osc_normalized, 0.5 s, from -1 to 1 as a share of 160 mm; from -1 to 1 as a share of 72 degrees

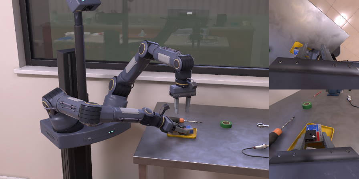R 488 304 27, 36 84 -42, 92 -39 0, 49. L 598 182 195, 0 0 -100, -33 -95 0, 42. Camera 1600 -824 744, -77 57 -30, 59 80 -1

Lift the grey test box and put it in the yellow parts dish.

[0.001, 0.003, 0.023, 0.000, 0.000, 0.000, -0.10, 0.000, 0.000, 0.000, 0.000, 0.000, 0.000, 0.24]
